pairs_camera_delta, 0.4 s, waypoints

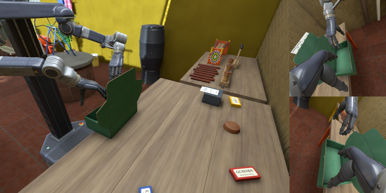R -265 15 716, 3 84 54, 80 -34 49, 96, tips 15 -11 123, 21 104 125, 4 106 126, -13 103 122, -27 101 104. L -180 -115 843, -1 86 50, 14 -50 86, 96, tips 15 11 123, 21 -104 125, 4 -105 125, -13 -106 122, -27 -102 104. Base. Camera 1334, 1 -85 -53

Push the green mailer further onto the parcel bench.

R: position x=-61 y=+5 z=+9 rotation rx=+1.2 ry=+13.0 rz=+6.6 thumb thumb_x=+0 thumb_y=-1 thumb_z=+0 index index_x=+0 index_y=+2 index_z=-1 middle middle_x=+0 middle_y=+1 middle_z=+0 ring ring_x=+0 ring_y=+3 ring_z=+0 little little_x=-1 little_y=+4 little_z=-2 | L: position x=-48 y=+15 z=+29 rotation rx=-1.6 ry=-13.7 rz=-8.5 thumb thumb_x=+0 thumb_y=+1 thumb_z=+0 index index_x=+0 index_y=-2 index_z=-1 middle middle_x=+0 middle_y=-1 middle_z=+0 ring ring_x=+0 ring_y=-1 ring_z=+0 little little_x=+0 little_y=-2 little_z=-1 | base forward=+0 left=+0 turn_left=+0.0
